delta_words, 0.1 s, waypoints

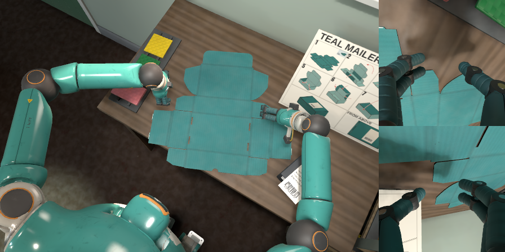R 216 988 368, -29 80 52, -95 -31 -6, 49, tips 0 -34 145, 12 33 146, -12 33 146. L -167 989 460, 4 97 24, 13 -24 96, 50, tips 0 34 145, 12 -33 147, -12 -33 147. Base. Camera 1042, -8 95 31, 100 8 0

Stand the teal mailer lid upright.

R left 5 down 16 tipaway 0 open 1t500500500i500500500m500500500 L down 16 away 2 tipaway 0 open 1t500500500i500499500m500499500 B500500500
